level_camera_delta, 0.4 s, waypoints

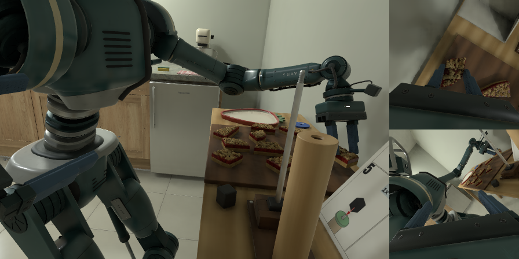R -153 93 257, 43 0 90, 72 60 -34, 110. L 390 244 575, 9 90 -43, -98 1 -20, 45. Base. Camera 314, 2 34 94, 100 -5 0

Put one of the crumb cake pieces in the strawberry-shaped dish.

R500500500 L437482630506459505496 B500500500
